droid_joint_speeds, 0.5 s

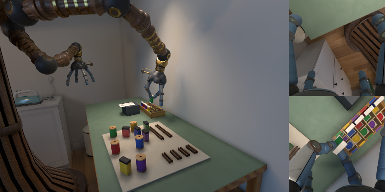R joints 60 91 -121 77 120 -61 25, 677 -476 166, -7 31 -95, 92 -34 -18, 9, tips 0 -14 180, 134 0 168, 0 15 180, -124 0 173. L joints -85 57 95 137 -63 -110 41, 447 140 252, 0 0 -100, 0 -100 0, 195, tips 0 110 179, 110 0 179, 0 -110 179, -110 0 179. Torso joints 457. Base. Camera -55 -1157 409, 67 70 -24, 71 -70 -5

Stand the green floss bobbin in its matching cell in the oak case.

[-0.10, -0.10, -0.03, -0.14, 0.00, 0.04, 0.04, 1.00, 0.000, 0.000, 0.000, 0.000, 0.000, 0.000, 0.000, 0.000, 0.000, 0.000, 0.000, 0.000, 0.00, 0.00, 0.00, 0.00, 0.00, 0.00, 0.00, 0.00, 0.000, 0.000, 0.000, 0.000, 0.000, 0.000, 0.000, 0.000, 0.000, 0.000, 0.000, 0.000, -0.001, 0.000, 0.000, 0.000]
